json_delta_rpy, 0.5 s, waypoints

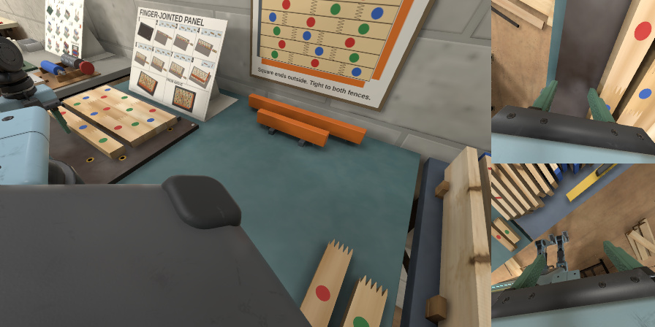R 305 -306 1158, 0 0 -100, 0 -100 0, 110. L -8 767 890, -1 1 -100, 93 37 -1, 58. Base. Head 57 44. Camera 181 69 1243, 39 61 -69, 84 -54 0

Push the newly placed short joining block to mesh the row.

{"right": {"position": {"x": 0.1, "y": 0.0, "z": 0.0}}, "left": {"position": {"x": 22.5, "y": 9.9, "z": -8.8}, "rotation": {"roll": 0.2, "pitch": 0.2, "yaw": 0.0}}, "base": {"forward": 0.0, "left": -0.1, "turn_left": 0.0}}
